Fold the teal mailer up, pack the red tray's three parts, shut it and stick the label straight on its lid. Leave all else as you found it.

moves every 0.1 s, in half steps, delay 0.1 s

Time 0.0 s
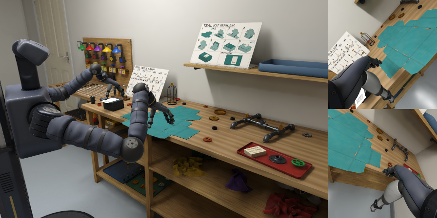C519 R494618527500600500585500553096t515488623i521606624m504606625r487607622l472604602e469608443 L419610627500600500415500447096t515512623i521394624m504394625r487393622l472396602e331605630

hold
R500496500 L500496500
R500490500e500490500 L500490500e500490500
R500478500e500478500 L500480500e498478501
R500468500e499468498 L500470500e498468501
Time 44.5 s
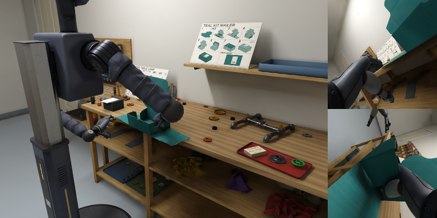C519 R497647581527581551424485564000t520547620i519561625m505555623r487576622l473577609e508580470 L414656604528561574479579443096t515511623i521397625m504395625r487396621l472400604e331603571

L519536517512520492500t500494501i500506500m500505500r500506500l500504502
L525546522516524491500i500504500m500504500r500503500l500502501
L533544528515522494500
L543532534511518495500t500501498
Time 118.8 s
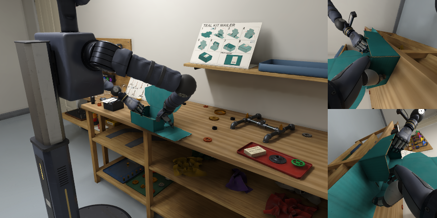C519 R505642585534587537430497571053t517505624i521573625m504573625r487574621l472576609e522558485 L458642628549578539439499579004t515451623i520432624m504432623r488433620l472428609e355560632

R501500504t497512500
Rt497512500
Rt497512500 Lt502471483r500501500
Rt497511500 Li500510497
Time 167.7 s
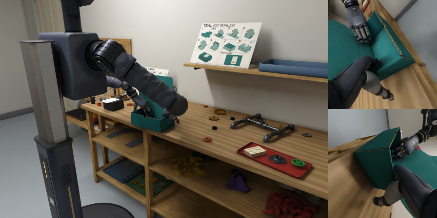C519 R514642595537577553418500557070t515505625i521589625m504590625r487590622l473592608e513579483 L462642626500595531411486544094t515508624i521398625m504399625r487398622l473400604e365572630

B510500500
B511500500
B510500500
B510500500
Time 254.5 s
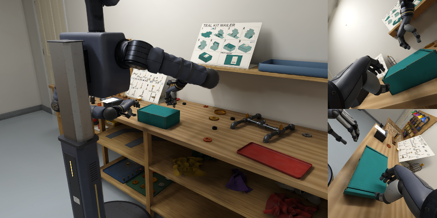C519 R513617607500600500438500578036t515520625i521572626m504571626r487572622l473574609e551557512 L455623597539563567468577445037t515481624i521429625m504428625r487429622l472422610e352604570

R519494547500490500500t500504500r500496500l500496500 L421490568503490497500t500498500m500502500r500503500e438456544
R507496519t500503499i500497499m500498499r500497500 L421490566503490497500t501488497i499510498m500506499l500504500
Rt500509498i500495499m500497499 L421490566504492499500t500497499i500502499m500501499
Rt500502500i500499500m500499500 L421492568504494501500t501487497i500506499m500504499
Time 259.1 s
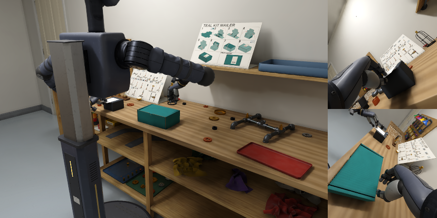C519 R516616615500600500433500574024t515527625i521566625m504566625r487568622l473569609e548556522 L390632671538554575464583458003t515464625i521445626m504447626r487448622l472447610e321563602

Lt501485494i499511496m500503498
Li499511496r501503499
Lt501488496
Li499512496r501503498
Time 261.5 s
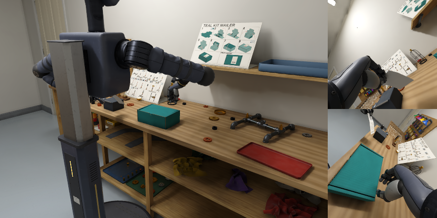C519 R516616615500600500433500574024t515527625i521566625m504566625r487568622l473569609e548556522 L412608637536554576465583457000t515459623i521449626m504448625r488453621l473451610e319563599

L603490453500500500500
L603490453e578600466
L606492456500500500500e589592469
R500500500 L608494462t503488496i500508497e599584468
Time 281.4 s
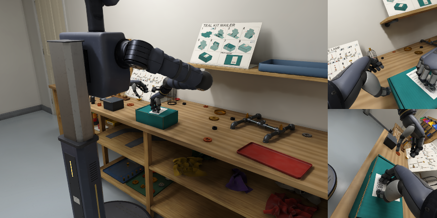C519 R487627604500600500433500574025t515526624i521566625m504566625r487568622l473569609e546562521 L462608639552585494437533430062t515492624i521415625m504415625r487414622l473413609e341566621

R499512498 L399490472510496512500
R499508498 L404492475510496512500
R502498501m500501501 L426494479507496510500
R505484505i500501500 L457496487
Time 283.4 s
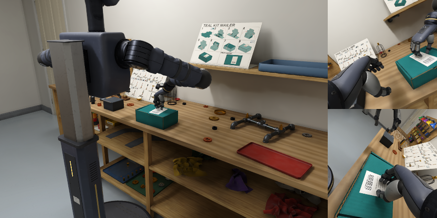C519 R493624611500600500433500574025t515527624i521566625m503567626r487568622l473569609e545560525 L434606631542591505437533430062t515492624i521415625m504415625r487414622l473413609e322545613

Ri500501500
hold
hold
R499500498 L497498497
hold
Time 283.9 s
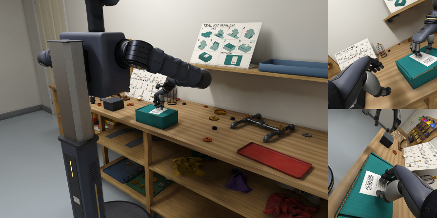C519 R493624611500600500433500574025t514526624i521567625m504566625r487568622l473569609e545560525 L434606632542591505437533430062t515492624i521415625m504415625r487414622l473413609e322545613

hold
hold
R508494485500504500500t501491500i500509500m500509500r500509500l500509500
R519486470502510501500t501483500i500517500m500516500r500512500l500517500e521486463
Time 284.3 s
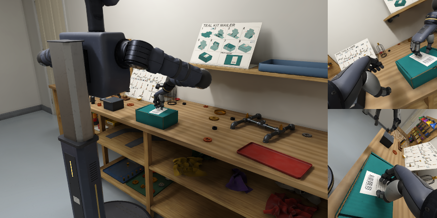C519 R493624611500600500433500574025t514526624i521567625m504566625r487568622l473569609e545560525 L434605631542591505437533430062t515492624i521415625m504415625r487414622l473413609e321544612

R531476448503516503500m500516500r500513500l500514500
R541468431505520503500r500510500
R546464421504524501500l500503500
R546462421502524501500
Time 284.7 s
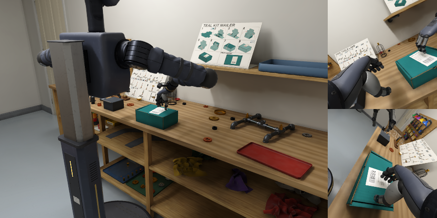C519 R499619601499600503441497581058t515511624i521583625m504583625r487582622l473585609e551557512 L434605631542591504437532430062t515492624i521415625m504415625r487414622l473413609e321544612

R547464423503524503500
R547464423503524503500
R547464423503524503500
R544466426503524503500
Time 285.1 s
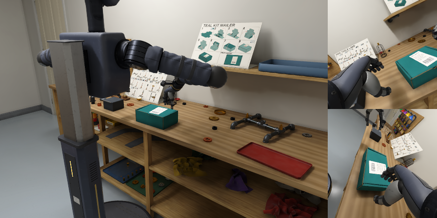C519 R509611584498600506457494590060t515509624i521584625m504584625r487585622l473587609e555550489 L434605631542591504437533430062t515492624i521415625m504415625r487414622l473413609e321544612

R533474441502518501500
R522482461502512501500
R512490482
hold
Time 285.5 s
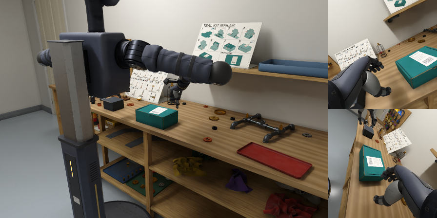C519 R517606572498600509469491595060t515509624i521584625m504584625r487585622l473587609e553543472 L434605631542591505437533430062t515492624i521415625m504415625r487414622l473413609e321544612

hold
hold
hold
hold
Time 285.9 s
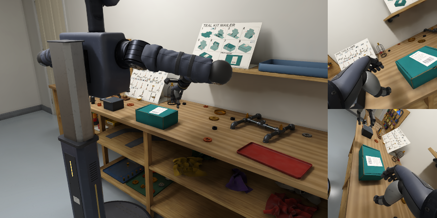C519 R517605571498600509470491595060t515509624i521584625m504584625r487585622l473587609e553542471 L434605631542591504437533430062t515492624i521415625m504415625r487414622l473413609e321544612

hold
hold
hold
hold
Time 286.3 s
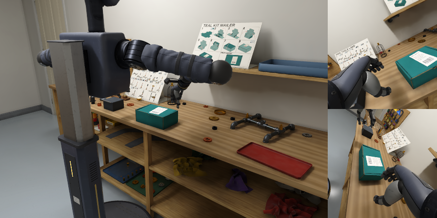C519 R517605571498600509470491595060t515509624i521584625m504584625r487585622l473587609e553542471 L434605631542591504437533430062t515492624i521415625m504415625r487414622l473413609e321544612

hold
hold
hold
hold
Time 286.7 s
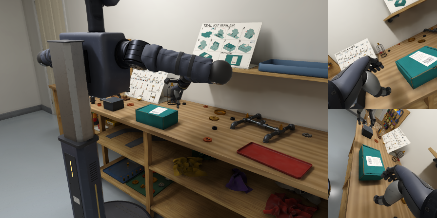C519 R517605571498600509470491595060t515509624i521584625m504584625r487585622l473587609e553542471 L434605631542591504437533430062t515492624i521415625m504415625r487414622l473413609e321544612

done
